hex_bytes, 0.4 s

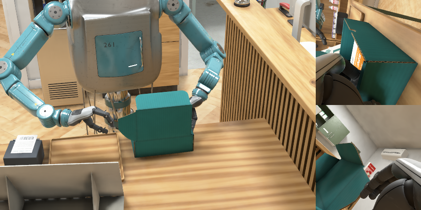R -195 965 1438, 79 60 -13, 59 -80 -14, 27, tips 15 27 125, 21 64 126, 4 75 125. L 103 1065 1551, 9 81 -57, 98 2 19, 3, tips 15 -34 124, 21 -52 125, 4 -53 125. Base. Camera 1913, -1 52 85, 100 1 0

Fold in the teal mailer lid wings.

5CD8A78989359419F7D5C80284C8008007A6802800800800800800800800800800FFF800800800800800800800800800800800800
